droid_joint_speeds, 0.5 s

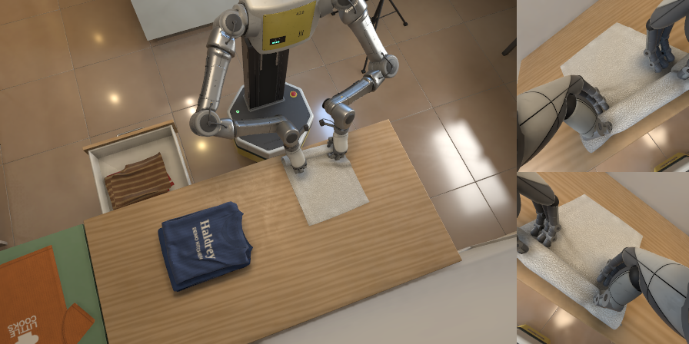R joints 59 46 -90 115 34 -64 94, 555 -85 829, -23 9 -97, 97 9 -23, 25, tips 15 30 135, 25 71 135, 6 71 135, -12 72 131. L joints 35 34 -58 113 27 -83 70, 553 77 826, -23 -9 -97, -97 8 23, 25, tips 15 -30 134, 25 -71 136, 7 -72 136, -12 -72 132. Torso joints 772. Base. Camera 1081 -469 2459, -31 11 -94, 33 94 0

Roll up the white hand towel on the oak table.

[0.11, -0.03, 0.01, -0.10, 0.49, 0.05, -0.20, 0.75, 0.000, 0.000, 0.000, 0.000, 0.000, 0.000, 0.000, 0.000, 0.000, 0.000, 0.000, 0.000, 0.08, -0.03, 0.07, -0.11, 0.37, -0.12, -0.07, 0.75, 0.000, 0.001, 0.002, 0.000, 0.000, 0.000, 0.000, 0.000, 0.000, 0.000, 0.000, 0.000, 0.000, 0.000, 0.000, 0.000]
